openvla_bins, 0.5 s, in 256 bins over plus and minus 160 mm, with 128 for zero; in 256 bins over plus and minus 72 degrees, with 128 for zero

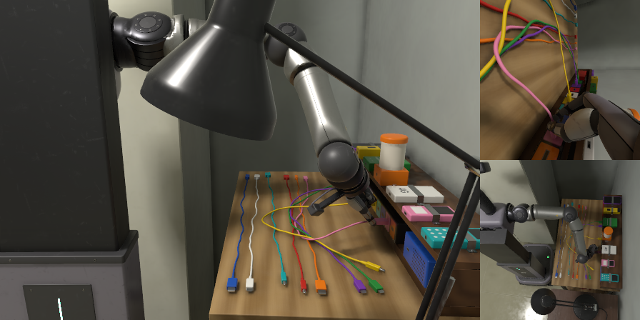R 273 122 821, 60 78 18, 6 -28 96, 0, tips 15 32 104, 16 47 106, 6 37 55, -9 35 48. Base. Camera 392, -1 -96 -28

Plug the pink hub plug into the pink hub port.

108 107 115 127 136 135 42 128 119 129 126 137 129 128 127 132 128 127 131 128 128 128
